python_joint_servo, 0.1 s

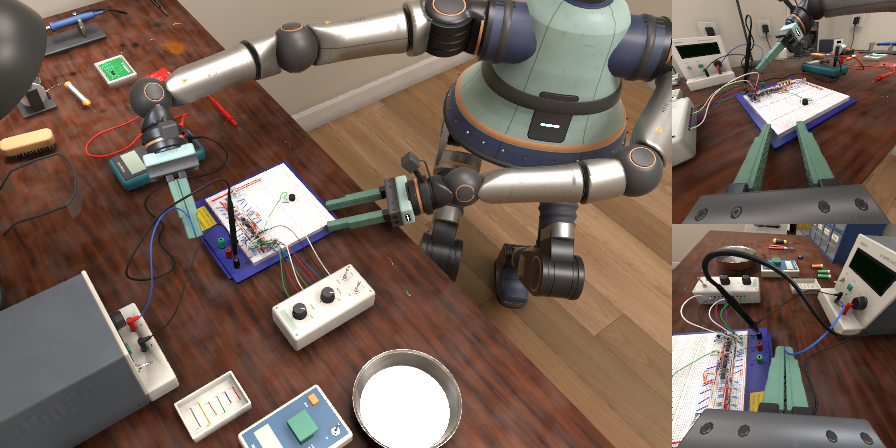R joints 80 70 -68 32 -51 79 -76, 529 -592 59, 67 45 -59, 56 -83 0, 1. L joints 75 -20 -95 60 -129 11 28, 418 -379 20, 22 -93 -28, -97 -23 0, 36. Torso joints 115. Camera 1093 -276 817, -63 -9 -77, -17 98 2
right.servo_j([1.396, 1.222, -1.188, 0.565, -0.884, 1.371, -1.330])
right.gripper.move(0.001)
left.servo_j([1.308, -0.356, -1.654, 1.052, -2.253, 0.194, 0.484])
left.gripper.move(0.036)
torso.move(0.115)

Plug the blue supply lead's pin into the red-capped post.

right.servo_j([1.390, 1.214, -1.180, 0.550, -0.876, 1.375, -1.342])
right.gripper.move(0.000)
left.servo_j([1.325, -0.364, -1.693, 1.035, -2.202, 0.201, 0.484])
